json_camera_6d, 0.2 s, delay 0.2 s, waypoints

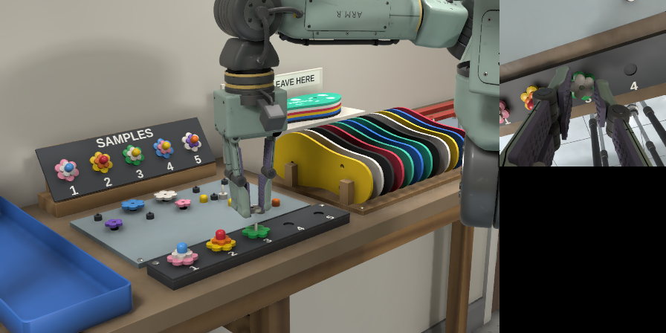R 4 43 883, 3 95 30, 93 -14 35, 22. Base. Camera 357, -3 -96 -29
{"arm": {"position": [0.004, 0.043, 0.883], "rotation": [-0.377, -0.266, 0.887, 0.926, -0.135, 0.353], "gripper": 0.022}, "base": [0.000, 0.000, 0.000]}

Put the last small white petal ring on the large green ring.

{"arm": {"position": [0.006, 0.047, 0.879], "rotation": [-0.378, -0.264, 0.887, 0.926, -0.134, 0.354], "gripper": 0.015}, "base": [0.000, 0.000, 0.001]}
